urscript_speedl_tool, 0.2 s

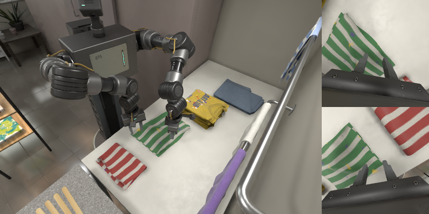R -100 744 545, 10 99 -8, -92 7 -39, 42. L 92 741 530, 1 100 2, -18 2 -98, 42. Base. Camera 1649, 3 72 70, 100 -4 0

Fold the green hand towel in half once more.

speedl(in_tool([-0.062, 0.016, 0.016, 0.05, 0.05, -0.62]), a=5) # right
rq_move(157) # right
speedl(in_tool([-0.074, 0.093, 0.021, -0.01, 0.00, 0.66]), a=5) # left
rq_move(157) # left
set_base([0.000, 0.000, 0.00])
